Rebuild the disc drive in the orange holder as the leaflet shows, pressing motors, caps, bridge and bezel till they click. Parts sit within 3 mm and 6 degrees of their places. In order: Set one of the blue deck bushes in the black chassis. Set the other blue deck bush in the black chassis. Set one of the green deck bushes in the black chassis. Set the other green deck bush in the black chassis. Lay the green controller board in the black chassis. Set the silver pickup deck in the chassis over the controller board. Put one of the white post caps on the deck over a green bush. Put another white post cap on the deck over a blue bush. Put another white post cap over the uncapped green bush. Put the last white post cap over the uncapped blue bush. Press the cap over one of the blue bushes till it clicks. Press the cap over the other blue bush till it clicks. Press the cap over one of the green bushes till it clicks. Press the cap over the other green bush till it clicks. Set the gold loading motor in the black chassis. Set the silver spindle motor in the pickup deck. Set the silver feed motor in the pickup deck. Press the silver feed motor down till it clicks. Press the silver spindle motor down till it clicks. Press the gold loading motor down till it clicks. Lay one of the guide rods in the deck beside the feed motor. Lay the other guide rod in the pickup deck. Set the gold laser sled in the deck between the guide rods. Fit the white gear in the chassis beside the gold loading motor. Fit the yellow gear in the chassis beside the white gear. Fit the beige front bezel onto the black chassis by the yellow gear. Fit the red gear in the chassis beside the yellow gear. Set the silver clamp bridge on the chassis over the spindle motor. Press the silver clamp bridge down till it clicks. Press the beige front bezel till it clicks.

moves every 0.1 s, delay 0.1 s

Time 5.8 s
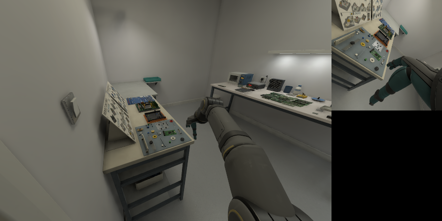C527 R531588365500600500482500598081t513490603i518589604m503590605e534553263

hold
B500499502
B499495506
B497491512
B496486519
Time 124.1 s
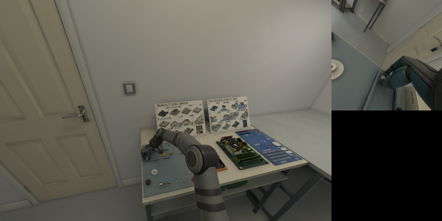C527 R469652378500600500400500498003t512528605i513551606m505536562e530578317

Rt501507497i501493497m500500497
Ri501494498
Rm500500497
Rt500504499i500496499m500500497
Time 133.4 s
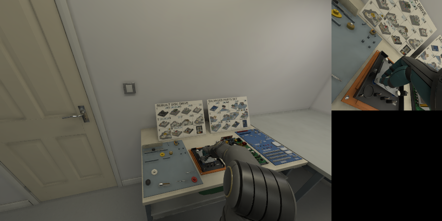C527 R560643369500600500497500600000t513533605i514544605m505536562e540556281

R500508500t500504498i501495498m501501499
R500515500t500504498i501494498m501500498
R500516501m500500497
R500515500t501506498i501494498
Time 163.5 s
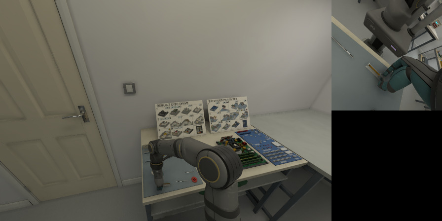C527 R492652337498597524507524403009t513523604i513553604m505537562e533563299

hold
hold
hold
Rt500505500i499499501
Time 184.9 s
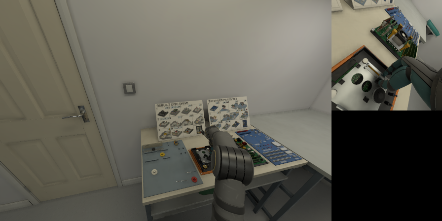C527 R577646378476597498596524514005t513526604i514554605m505532557e543566302

Rt500498500m500501501
R500498501i499500500m500503503
R500495501
R500490500i499501500
R500482500
R500471500m500501501
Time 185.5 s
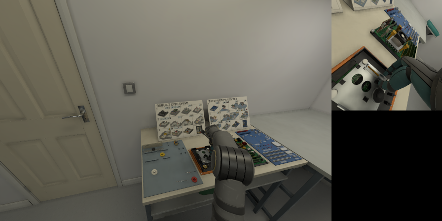C527 R577644378476597498596524514008t512524604i513555605m505534560e543565301

R500469500
R500479500
Rm500501501
hold
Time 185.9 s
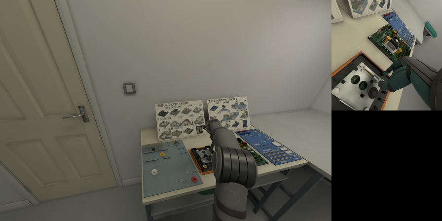C527 R577635378476597498596524514009t513524604i513556606m505535561e543564299

Rm500501501
Rm500501501
Rt503500500i500502500m500501501
Rt521508499i500516501m500500510
Rt538525489i502538495m498522538
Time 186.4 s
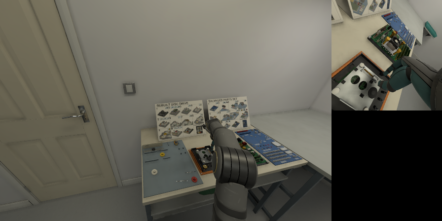C527 R577635378476597498596524514010t515524604i513557606m505536562e543564299

Rt539540475i504552483m497566539
Rt521549465i507543480m499590511
Rt498543465i507526483m501571486
Rt492525479i506511491
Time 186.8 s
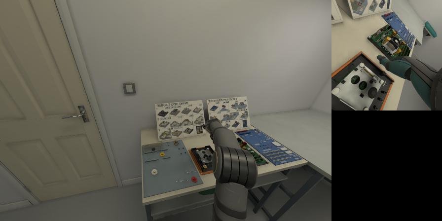C527 R577635378476597498596524514029t558575570i519614588m503619595e543564299

Rt493509493i503503497m501504496
Rt496497503i497486512m499484511
Rt494485510i492458522m499444516
Rt486473511i493434519m501419489
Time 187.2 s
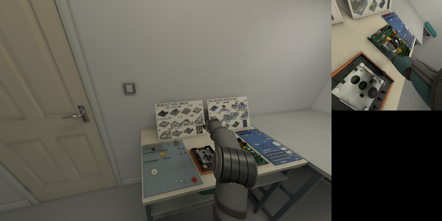C527 R577635378476597498596524514011t548580568i517602598m503604602e543564299

Rt477464503i498439507m502433466
Rt476468496i500462498m504467463
Rt483477496
Rt490488496i500499500m500498494
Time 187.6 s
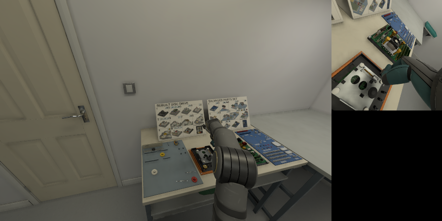C527 R577635378476597498596524514000t524543571i514543605m505537568e543564299

Rt495497497i500501500m500499495
R501499501500498500500t498498498i500499500
R500498504501493499500t498498499i500497499
R500498507501486497500
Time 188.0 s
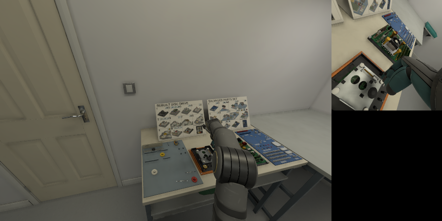C527 R577634379476597498596524517000t518538568i514542605m505536563e543564299

R499499510501478496500m500500499
R499501510501470495500i500499500
R498505509503463494500
R498509507504459493500
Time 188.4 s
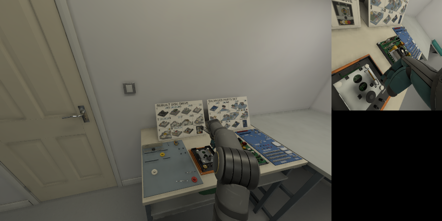C527 R577635382484598492585518549000t517537568i514541605m505536562e543563297

R498510505506457493500
R499511503506458494500
R499511501507459495500
R500512501506462496500
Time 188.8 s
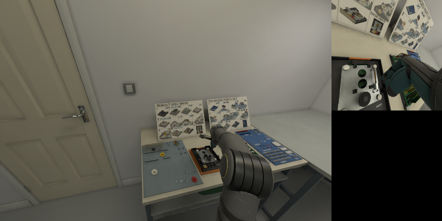C527 R576639383496600494548507587000t517537568i514540605m505536562e547561292

R500511501506467497500
R500511500505476498500
R500510500503485499500
R500511500
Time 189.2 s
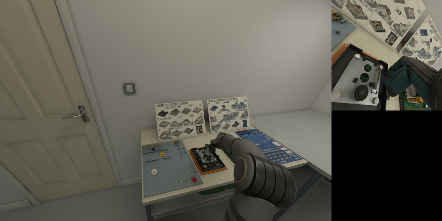C527 R576643383500600500517500599000t517537568i514540605m505536562e554562290

R500514501500497500500
R500515500
R500515500
R499513499
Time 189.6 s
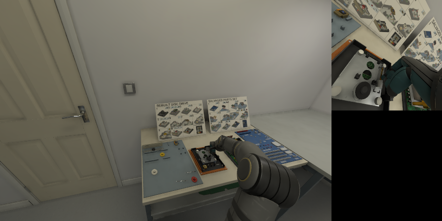C527 R577647384500600501515499599000t517537568i514540605m505536562e557564291

R498510499
hold
hold
hold
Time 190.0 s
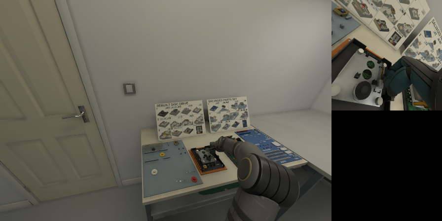C527 R577648384500600501515499599000t517537568i515539604m505536562e557564292

R498514499i500502501
R498517499
R497517498
hold
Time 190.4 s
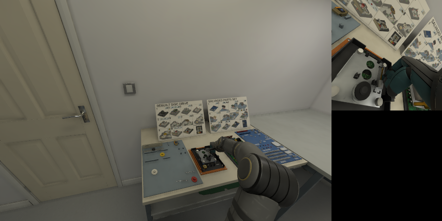C527 R577648385501600502515498599000t517537568i515537604m505536562e557564292

Ri499503501
hold
Ri499504501
hold
Ri499507502
R497513497i499508503
R497500497
R497487497
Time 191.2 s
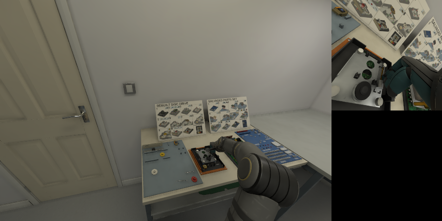C527 R577648385500600501515499599000t517536568i515540604m505536562e557564292

R495481496499502500500
R493481491500504500500
R487489479500510500500i500498499
R483495471500514500500i500497499
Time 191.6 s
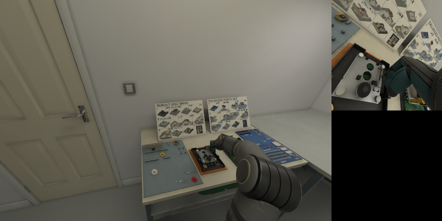C527 R575642380500600500520500598000t517537568i514543605m505536562e551560287

R484500474500512500500
R490505483499507500500
R496511493499503500500
R498515498
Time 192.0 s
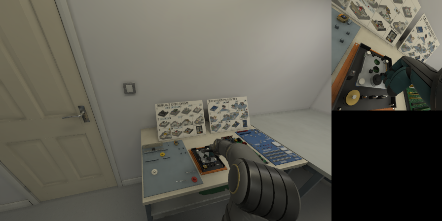C527 R570643373500600500531500595000t517537568i515539604m505536562e544557283

R500516500
R500517499i500502501
R499518499i499504501
R499517498
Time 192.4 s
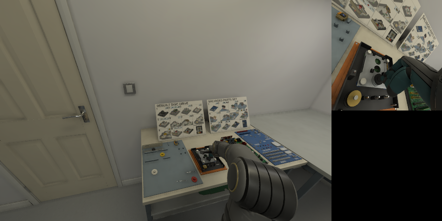C527 R570645374501600502532498595000t517537568i515536603m505536562e544557284

Ri499505502
Ri499505502
hold
Ri499506502
Ri499507503
R498514496i499508503
R498504496
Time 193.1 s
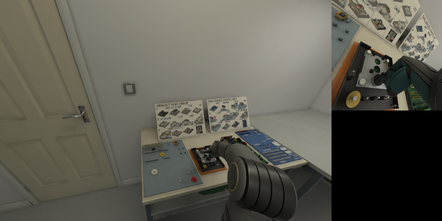C527 R570644374500600502532498595000t517537568i515536603m505536562e544557285

R497495496i499508503
R496491496i499508502
R494491494i499507502
R489493485i500499500
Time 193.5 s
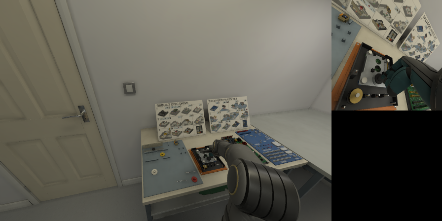C527 R569642372500600500531500595000t517537568i514543606m505536562e542556281

R483497477i500497499
R480503474
R480509476
R487512484
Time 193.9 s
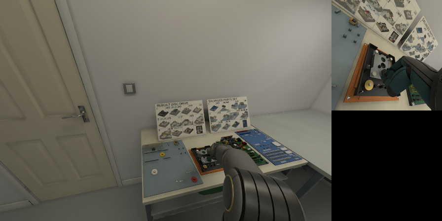C527 R563642364500600500531500595000t517537568i514541605m505536562e537555276

R493513493
R499514499
R500515500
R500513501
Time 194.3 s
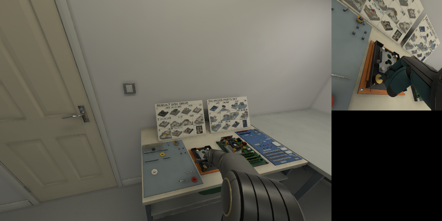C527 R561647361500600500531500595000t517537568i514540605m505536562e536554274

R499513499
R499513498
R499513497
Ri499504502
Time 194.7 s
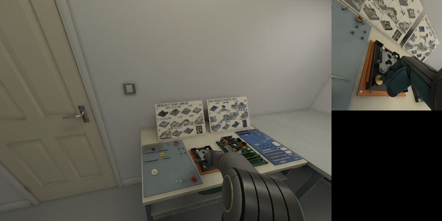C527 R561648363501600502532498595000t517537568i515537603m505536562e537555276

hold
Ri499506502
Ri499504501
Ri499507502
R499509497i499508503
R500501497i499509503
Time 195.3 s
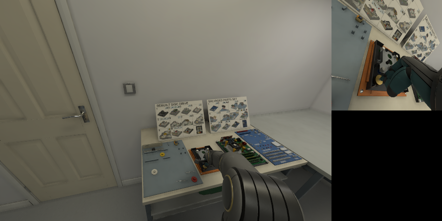C527 R561648363500600502531498595000t517536568i515536603m505536562e537555276

R500490497
R500480498i499507502
R500473500
R500479501i500498499
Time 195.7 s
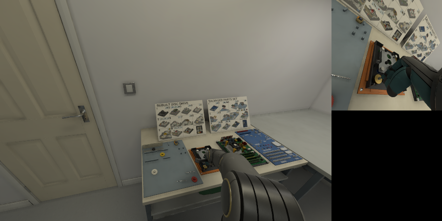C527 R561643361500600500531500595000t517537568i514544606m505536562e534554272

Ri500497499
hold
hold
R500500500
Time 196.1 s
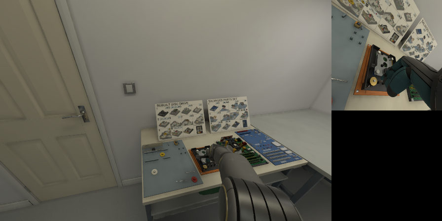C527 R561639361500600500531500595000t517537568i515539604m505536562e533554271

hold
Rt500501506i499509502
Rt499494523i498524504
Rt497474536i497540502
Rt496459529i499542498
Rt497459513i500530495
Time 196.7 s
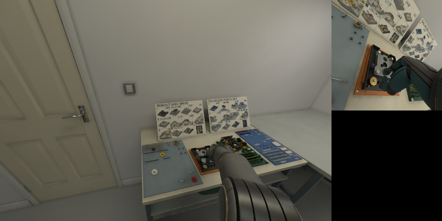C527 R561639361500600500531500595027t514516603i512574607m505536562e533554271

hold
Rt499488498
Rt500495499
hold
hold
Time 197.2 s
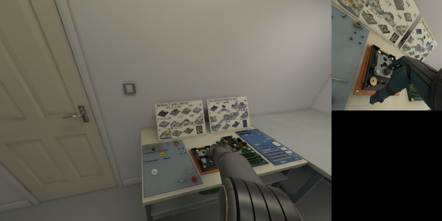C527 R561639361500600500531500595060t513489603i513586605m505536562e533554271

hold
R493497499500498500500t500503501i500497500
R485494497500494500500t500508501i500491495
R471494493500487500500t500511498i500489491
R461497489500481500500t499512492i500491488
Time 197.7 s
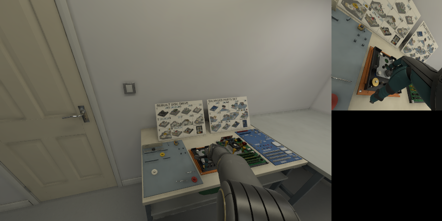C527 R555638360500600500524500597046t513497604i513575602m505536562e530554268

R454505488500476500500t500512487i501492489
R455514488500474501500t500510489i501490494
R465522491499477501500t501511493i501490497
R478525495499483500500t501510497i501490499
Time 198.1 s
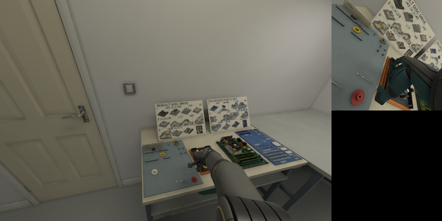C527 R540642356500600500494500600026t513511592i514563592m505536562e530554265

R490520498500490500500t501510499i501488500
R496513499t501510499i501490500
Ri501495500
Rt500506500i500497500
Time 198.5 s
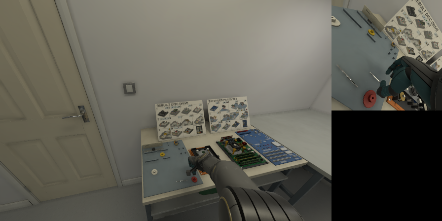C527 R537647355500600500485500599010t514522590i515552592m505536562e532554268

Ri500499500
Rt500497500i501496499m500500499
Rt500498500i500499500m500500501
Rt501503500m500500501
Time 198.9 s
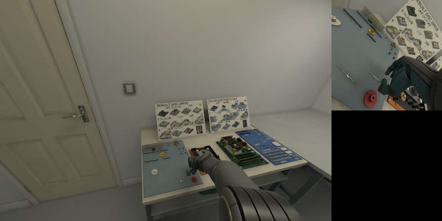C527 R537647355500600500485500599007t514524591i515550591m505536562e532554268

Rt500504500
Rt500500499
Rt500501499i500497499m500500499
Rt500501500i500500499m500501500
Rt500501500i500499499
Rt500503499i500497499m500500498
Rt500501500i500501501m500499500
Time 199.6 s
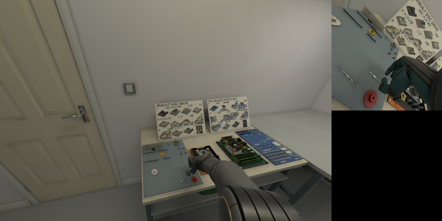C527 R537647355500600500485500599003t515528590i515549591m505537562e532554268

Rm500500501
R500502501m500500501
R498508501
R496515501
R495519501
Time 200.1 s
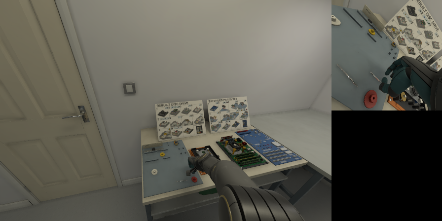C527 R536649355500600500485500599003t515528590i515550592m505536562e533554270

R495518502
R497514501
R499510501
hold
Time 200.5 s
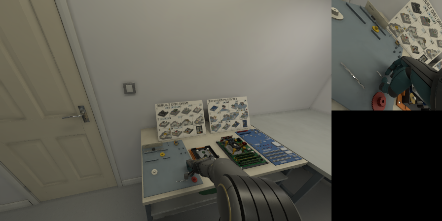C527 R535655355500600500485500599003t515528590i515550592m505536562e534554274

hold
R501501500
hold
hold
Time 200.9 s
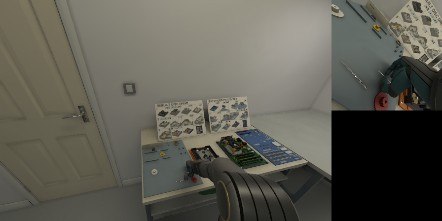C527 R535656356500600500485500599003t515528590i515550591m505536562e534554275

R500501500
Ri499501501
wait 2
R500500501
hold
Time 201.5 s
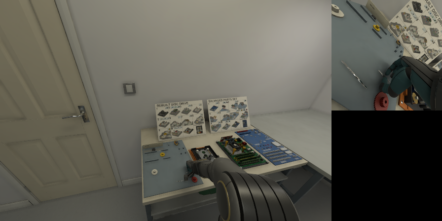C527 R535656355500600500485499599003t515528590i515550591m505536562e534554275

hold
hold
R500500500
Rt500503500i500498501
